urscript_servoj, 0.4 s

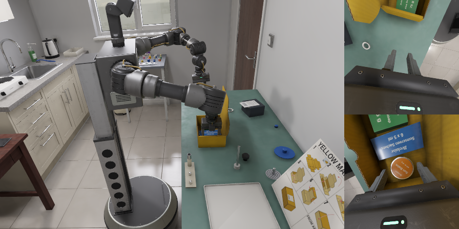R joints 79 25 -108 96 -56 -11 79, 500 -133 49, 4 21 -98, 98 -20 0, 79. L joints 96 26 -103 104 -72 0 67, 524 155 199, 7 -10 -99, -98 18 -9, 30. Torso joints 810. Base. Camera 169 -1180 829, 9 86 -50, 99 -14 -7
servoj([1.3765, 0.4427, -1.8843, 1.6828, -0.9805, -0.1846, 1.3813]) # right
rq_move(71) # right
servoj([1.6770, 0.4569, -1.7928, 1.8167, -1.2624, 0.0032, 1.1721]) # left
rq_move(186) # left
set_torso([0.810])
set_base([0.000, 0.000, 0.0000])

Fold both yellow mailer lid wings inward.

servoj([1.5716, 0.4843, -1.8353, 1.9061, -1.1550, -0.1137, 1.3327]) # right
servoj([1.6771, 0.4562, -1.7926, 1.8183, -1.2630, 0.0031, 1.1744]) # left
set_base([0.000, 0.000, -0.0002])
